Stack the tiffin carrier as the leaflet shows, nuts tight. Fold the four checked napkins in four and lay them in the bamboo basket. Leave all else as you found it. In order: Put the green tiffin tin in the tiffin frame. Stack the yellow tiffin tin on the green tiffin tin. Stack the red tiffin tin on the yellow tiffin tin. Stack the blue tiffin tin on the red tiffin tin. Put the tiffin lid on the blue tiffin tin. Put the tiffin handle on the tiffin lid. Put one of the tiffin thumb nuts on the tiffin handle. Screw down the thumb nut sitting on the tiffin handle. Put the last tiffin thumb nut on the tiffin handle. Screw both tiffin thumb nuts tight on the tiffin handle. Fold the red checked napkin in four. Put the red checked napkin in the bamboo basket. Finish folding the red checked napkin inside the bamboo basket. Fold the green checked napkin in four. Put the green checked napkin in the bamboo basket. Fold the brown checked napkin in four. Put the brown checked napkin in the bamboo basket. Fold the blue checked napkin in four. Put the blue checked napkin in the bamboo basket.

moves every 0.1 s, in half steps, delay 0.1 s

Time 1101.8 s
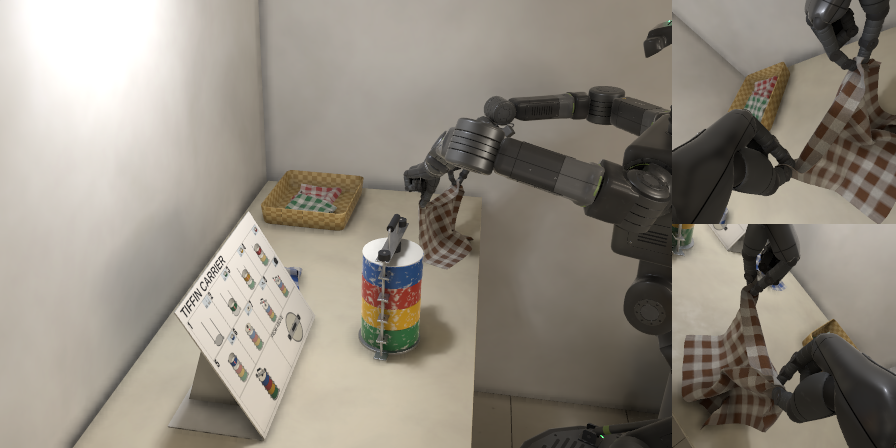C526 R583695712493600498403493477000t516541623i519555624m507545562r490543556l478541551e686646731 L556695677497600508541509409000t509459624i518452625m506455563r490457556l478458551e567621578

R474532523499506504500 L474532520
R474532523500506503500 L472532518
R475530521502506504500 L475530518502502501500
R480524518 L479526516e501522524
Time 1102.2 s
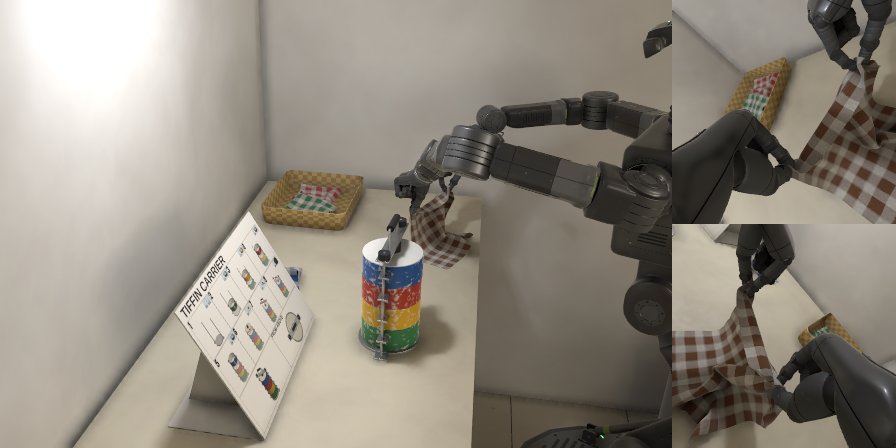C526 R578701717491600498402491481000t516541623i519555624m507545562r490543556l478541551e682650729 L551701682496600509541509409000t510459624i518452625m506455563r490457556l478458551e567626583

R487518513500504503500 L486518511502500501500e503510518
R494508508 L493510505e501508514
hold
hold
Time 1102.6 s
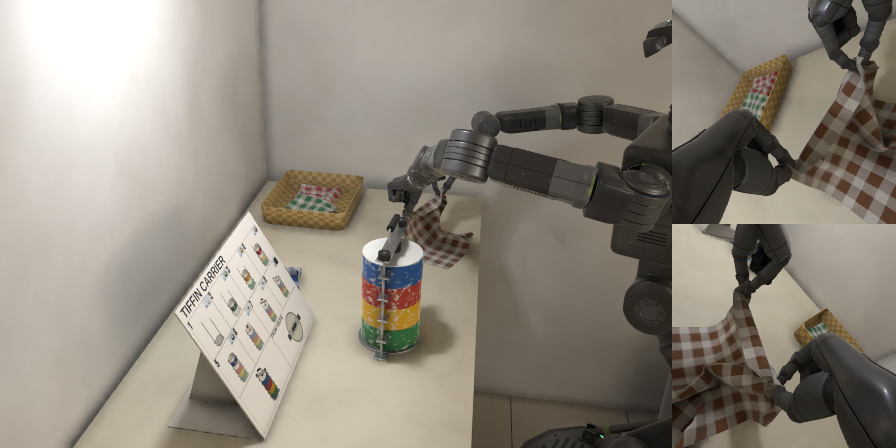C526 R575704719490599498402490483000t516541623i519555624m507545562r490543556l478541551e681651728 L548705684496599509541510409000t510459624i518452625m506455563r490457556l478458551e567628585

hold
hold
R497504503502502501500 L494504501
R492512506502504501500 L491512505
R486520511500506503500 L484520510
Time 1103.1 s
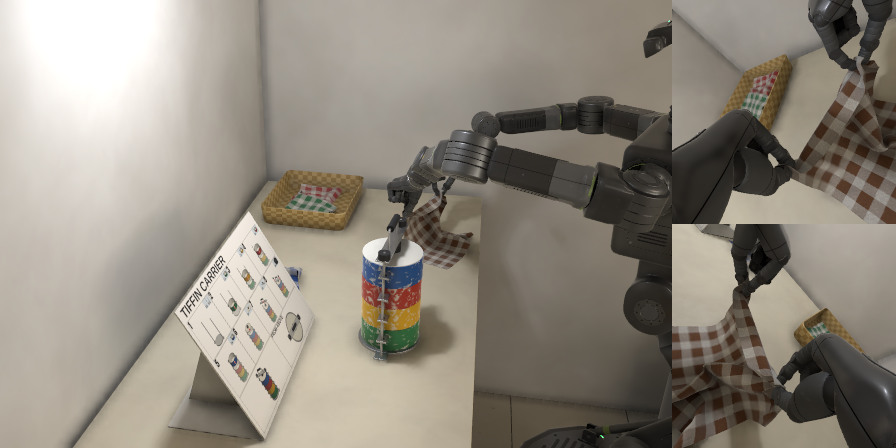C526 R575705719489599498402489484000t516541623i519555624m507545562r490543556l478541551e680652728 L547705684496599509541510409000t509459624i518452625m506455563r490457556l478458551e567629586

R482524516500508503500 L481524513502500501500
R479526519500508503500 L479526516
R479526519500510503500 L479528516
R479528519500510503500 L476528517
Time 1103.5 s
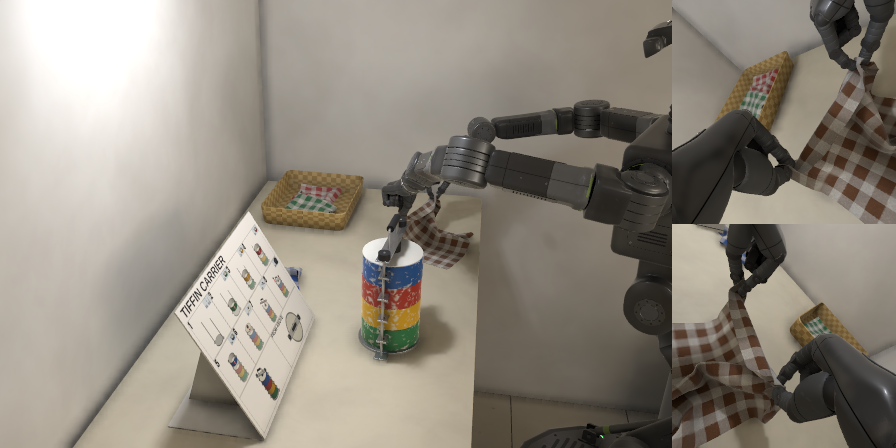C526 R570710722488599499401488489000t516541623i519555624m507545562r490543556l478541551e677655726 L543710687496599510541511409000t510459624i518452625m506455563r490457556l478458551e567634590

R479528516500510503500 L477528515
R478528518500508503500 L477528515502500501500
R479528516500508503500 L479528516
R479526519500510503500 L477528515
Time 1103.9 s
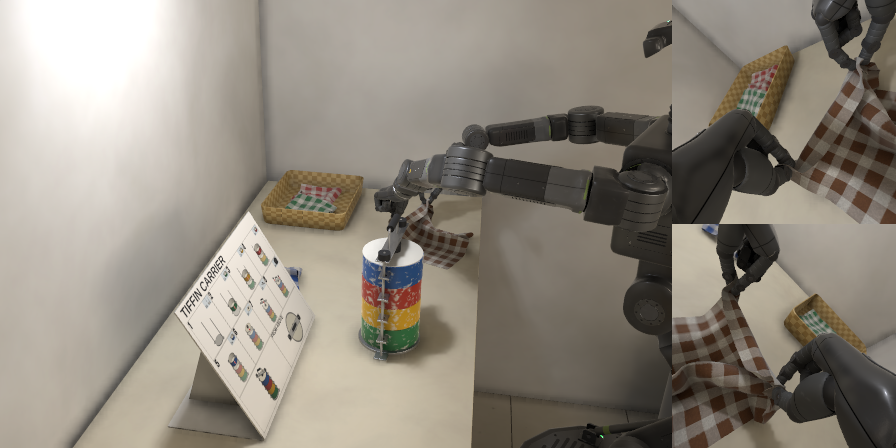C526 R566716726486599499401486495000t516541623i519555624m507545562r490543556l478541551e672659723 L539715691496599510541511409000t510459624i518452625m506455563r490457556l478458551e568641594

R480526518502510504500 L477528515
R480528518501510506500 L478528518502500501500
R480528518501512506500 L478526518
R480526518501512506500 L478526518503500503500
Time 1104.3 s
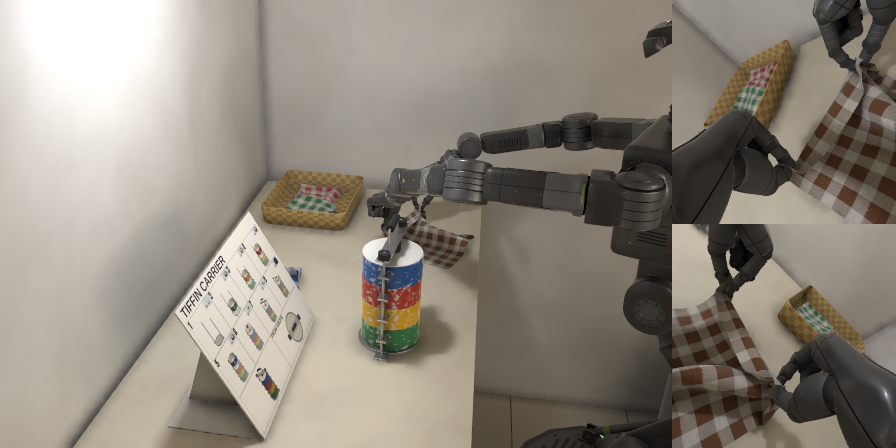C526 R561721730484599500401484502000t516541623i519555624m507545562r490543556l478541551e668663720 L534721695495599511541512409000t510459624i518452625m506455563r490457556l478458551e571649599

R479526516502512504500 L477526515
R479526516502512504500 L477528515
R479526516502512504500 L477526515502500501500
R484520513502510504500 L483522512
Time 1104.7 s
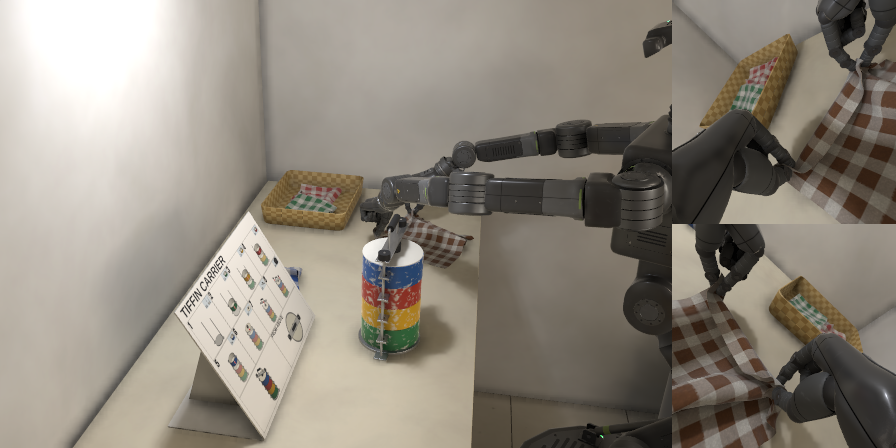C526 R557727733481598502402481510000t516541623i519555624m507545562r490543556l478541551e663666714 L529727698495599512541513410000t510459624i518452625m506455563r490457556l478458551e576659606

R491512508500508503500 L489514507
R497504503
hold
hold
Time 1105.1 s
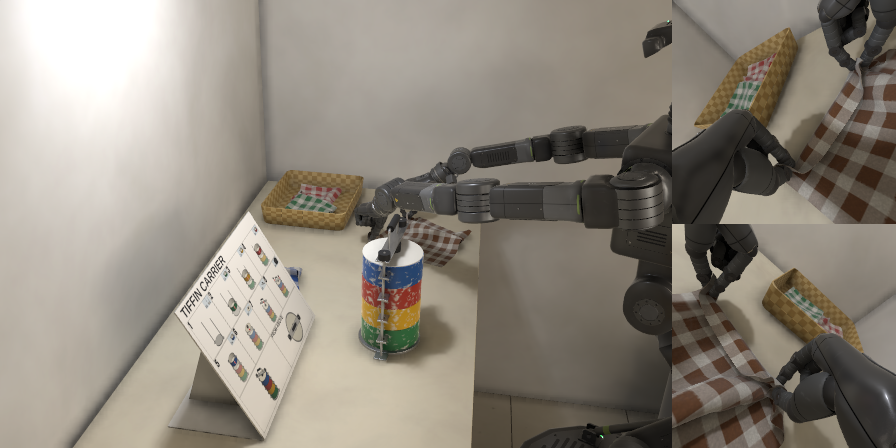C526 R554730735480598502403480514000t516541623i519555624m507545562r490543556l478541551e661667712 L527730700495599512541513410000t510459624i518452625m506455563r490457556l478458551e580663610

hold
hold
Rt501512495i500487494m500500501l500500501 Lt507483493i502517492m500500501r500500501
Rt500496500i498502499m500499505r500498503l501500503 Lt506501499i499497499m500501505l500500502
Rt500478502i497520501m500497508r500499505l501498507 Lt505522501i497474502m500501509r500502505l501503505
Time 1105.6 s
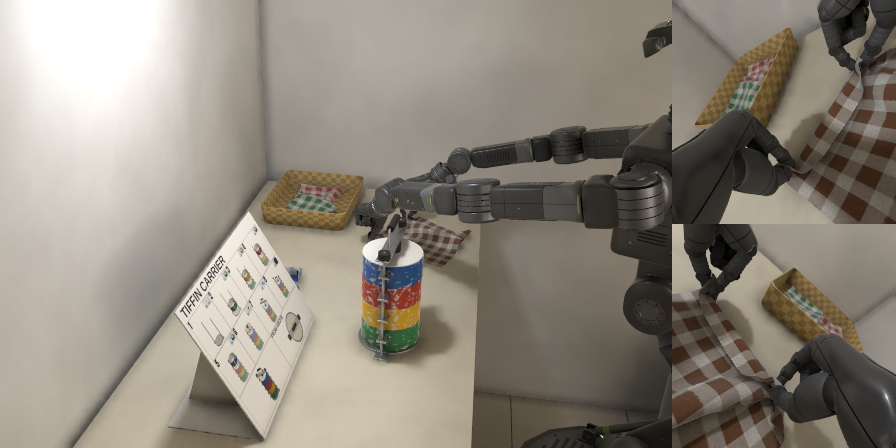C526 R554730735480598503403480514000t515540623i517555624m507545564r490542557l478541552e661668712 L527730700495599512541514410000t510459623i518452625m506455564r490457556l478458551e580663610

Rt500472502i498526502m499499510r500498506l501499505 Lt506529501i497466501m500499508r500503509l501504506
Rt500474501i499524501l500499503 Lt504528501i498469500m500500504l501502506
Rt500487500i500511500m500501504r500500502l500500502 Lt501514500i499485499m500500502
Ri500503500m500500502r500500502 Lm500501503r500500502l501500502
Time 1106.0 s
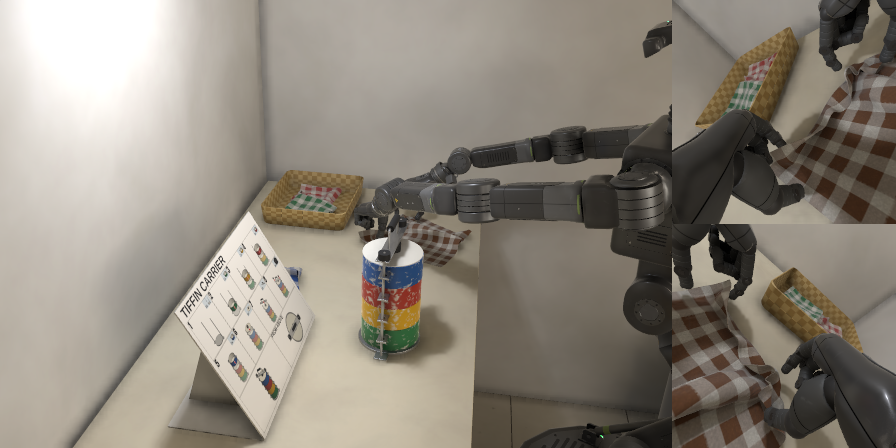C526 R555730735480598503403480514035t515512624i515581625m506544573r490541562l478540557e661667712 L527730700494599512541514410036t515488625i515418625m506456572r490460565l479461558e580662610

Rr500500502 Li499500500l500500501
R503498497r500500502l500500501 Lt500499500i500501500
Rr500500502
hold
Rl501500501
hold
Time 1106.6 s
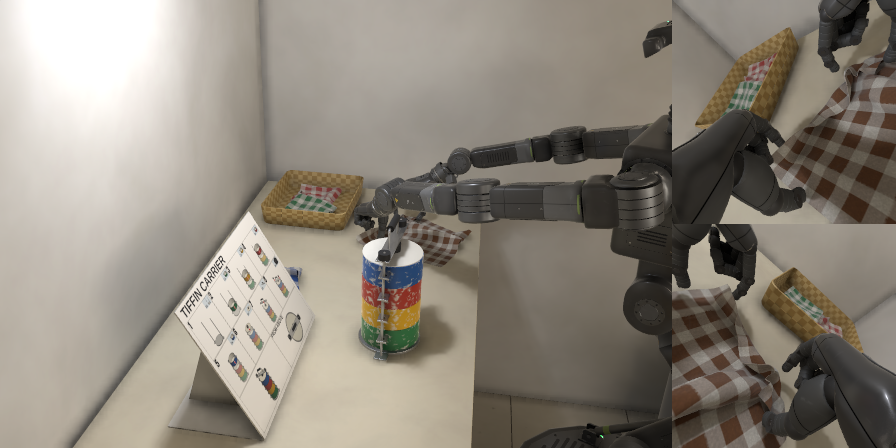C526 R555730735480598503403480514036t515511624i515582626m506543574r490541566l479540559e661668712 L527730700494599512541514410036t515488625i515418625m506456574r490460566l478461559e580662610

Rl501499501 L503498497
hold
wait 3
R503494497 L505494497
hold
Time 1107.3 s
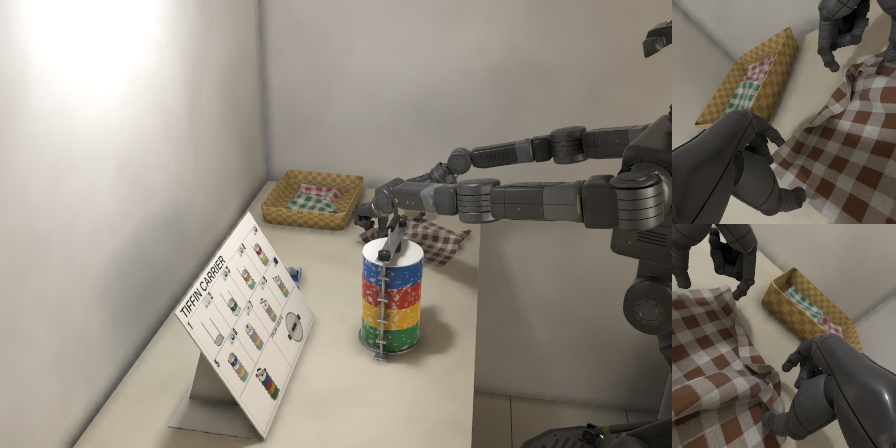C526 R555730735480598503403480514036t515511624i515582626m506543574r490541566l479539560e661668712 L527730700494599512541514410036t515488625i515418625m506456574r490460566l478461559e580663610

hold
hold
R503484497500502500500e502484504 L504484495
R504468495500504500500 L505470494
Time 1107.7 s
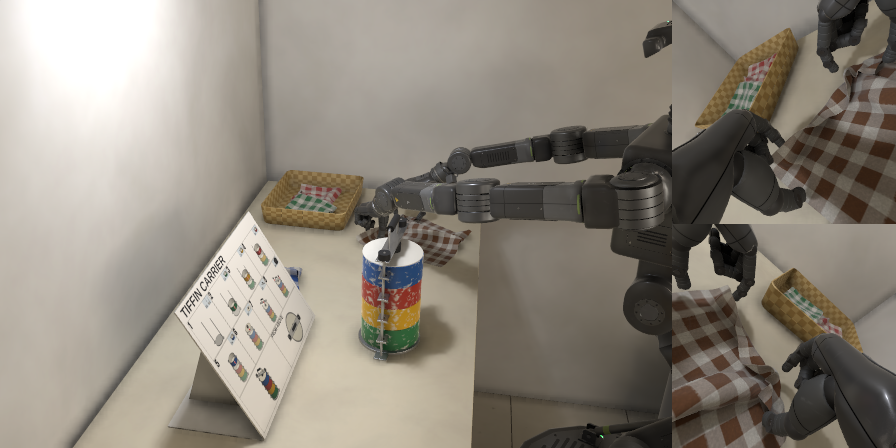C526 R555729735480598503403480514036t515511624i515582626m506543574r490541566l479539560e661667713 L527729700494599512541514410036t515488625i515418625m506456574r490460566l478461559e579662609

R508450494500506500500 L508452494
R513444490498510499500 L512448492500498500500e475450477
R518442491497514495500 L514444489500490497500
R523446491495518493500 L518446484497482495500
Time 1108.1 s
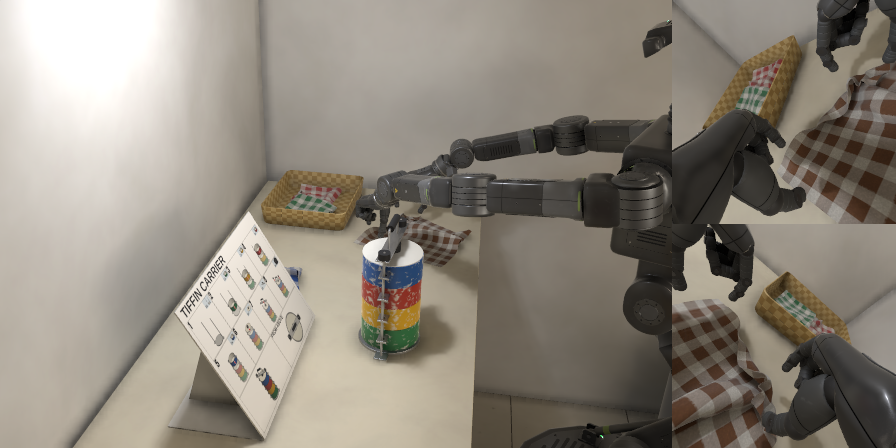C526 R556721734480598503404480519036t515511624i515582626m506543574r490541566l479539560e665659718 L528721699494599512541514410036t515488625i515418625m506456574r490460566l478461559e574652604

R531448494494522492500 L522448479496478492500
R538450495492522491500 L526450475496478492500
R546454494493522489500 L530454470496478492500
R553458492493520489500e531460523 L533458465495478493500
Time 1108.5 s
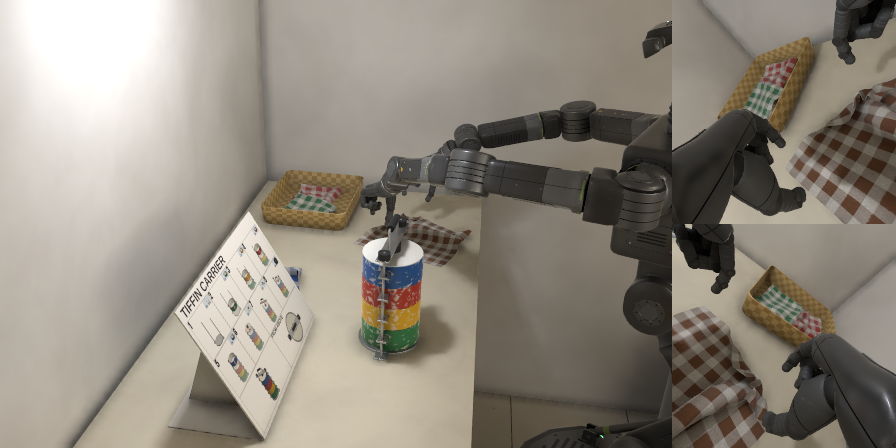C526 R562711733486599501407487533036t515511624i515582626m506543574r490541566l479539560e670651723 L532712695497599510554510416036t515488625i515418625m506456574r490460566l478461559e571638599

R559462494492522491500 L536460462495478493500e493450468
R562466497492520491500 L539462462498478493500
R557474497494516492500 L533470465498482493500
R542480496495512493500 L526480475498486496500
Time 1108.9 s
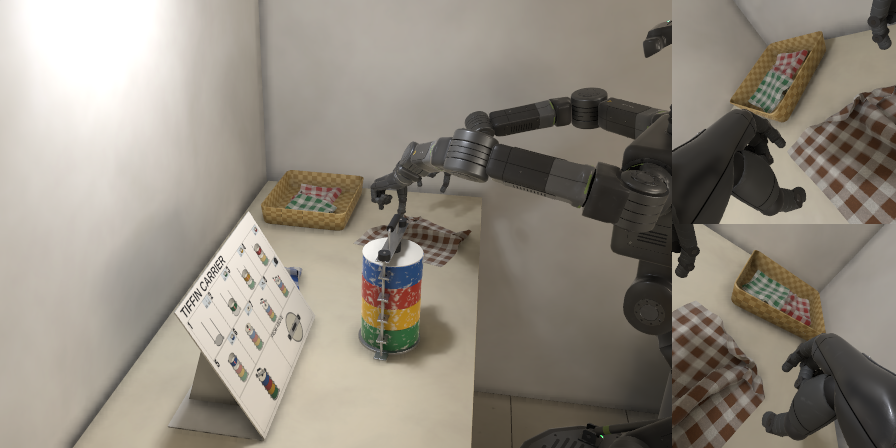C526 R574704733492600498412494547036t515511624i515582626m506543574r490541566l479539560e678645728 L539704688500600507566505425036t515488625i515418625m506456574r490460566l478461559e570628593

R524490496 L514490486
L506496492
hold
hold
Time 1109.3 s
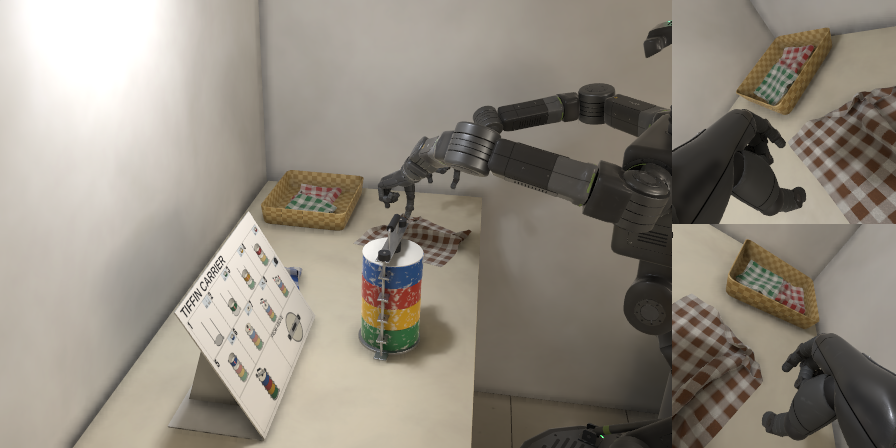C526 R578703732494600497414496550036t515511624i515582626m506543574r490541566l479539560e680644729 L542703686501600507569504428036t515488625i515418625m506456574r490460566l478461559e570626592

hold
R501496498
hold
L500498500
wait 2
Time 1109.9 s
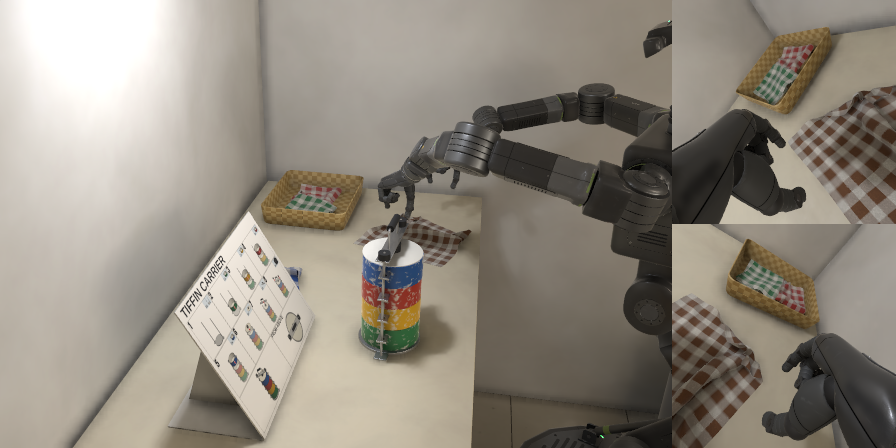C526 R578703732494600497414497550036t515511624i515582626m506543574r490541566l479539560e680644729 L541703686501600506569504428036t515488625i515418625m506456574r490460566l478461559e570626592

hold
R495508491500506500500t500503500i500497500
R489522486501510498500t500505500i500495500
R481538479500516497500
